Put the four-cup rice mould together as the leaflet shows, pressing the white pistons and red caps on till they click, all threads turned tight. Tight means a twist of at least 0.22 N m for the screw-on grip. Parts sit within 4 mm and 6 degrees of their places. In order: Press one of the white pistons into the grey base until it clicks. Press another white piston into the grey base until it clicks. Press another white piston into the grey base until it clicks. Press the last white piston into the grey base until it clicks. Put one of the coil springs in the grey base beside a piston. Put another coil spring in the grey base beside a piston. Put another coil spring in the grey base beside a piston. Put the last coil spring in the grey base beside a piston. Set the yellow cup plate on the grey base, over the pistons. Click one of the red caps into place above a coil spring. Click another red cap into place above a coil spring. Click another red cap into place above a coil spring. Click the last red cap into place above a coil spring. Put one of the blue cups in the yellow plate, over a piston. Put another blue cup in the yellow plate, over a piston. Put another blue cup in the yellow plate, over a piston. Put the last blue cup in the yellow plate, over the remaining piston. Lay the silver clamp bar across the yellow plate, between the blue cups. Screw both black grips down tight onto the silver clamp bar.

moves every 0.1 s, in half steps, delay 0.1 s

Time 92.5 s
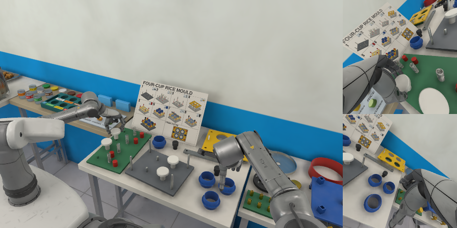C531 R555673426500600500552500586104t509490633i525612635m507613635r489613631e563615319 L429698537500600500414500449049t513482634i526418635m507417635r489456565e334664477

L546440465t502471493r500499497
L563442453t502470493r500499497
L573448447500502500500t502471493
L574456445t502471493r500499498
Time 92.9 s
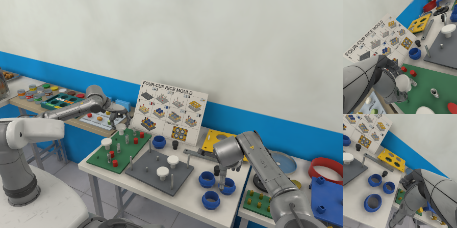C531 R555673426500600500552500586104t509490633i525612635m507613635r489613631e563615319 L439687530500600500414500449049t513482634i526418635m507417635r489455562e339661480

L577462444t502471493r500499499
L577466442498502499500t503471493
L579472439t503471493
L581480440501502498500t503471493
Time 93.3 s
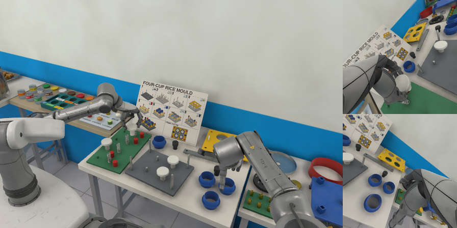C531 R555673426500600500552500586104t509490633i525612635m507613635r489613631e563615319 L456680518500600500414499450049t513482634i527418635m507417635r489454560e352660483

L581488440501502498500t503471493
L581496440t503471493e576500504
L578510441500502500500t503471493
L575524443t503471493
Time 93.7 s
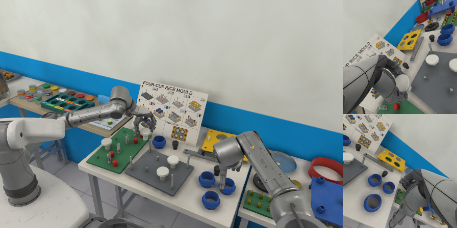C531 R555673426500600500552500586104t509490633i525612635m507613635r489613631e563615319 L476679504500600500413500451049t513482634i527418635m507417635r489454560e371660485

L564546451501502498500t503471493
L550564462t503471493
L528568476t503471493
L510556489t503471493
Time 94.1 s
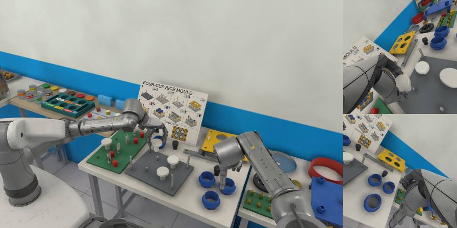C531 R555673425500600500552500586104t509490633i525612635m507613635r489613631e563615319 L487689496500600500413500452049t513482634i527418635m507417635r489454560e379666483

L499532497t503471493
L496514498500502500500t503471493
Lt503471493
Lt503471493
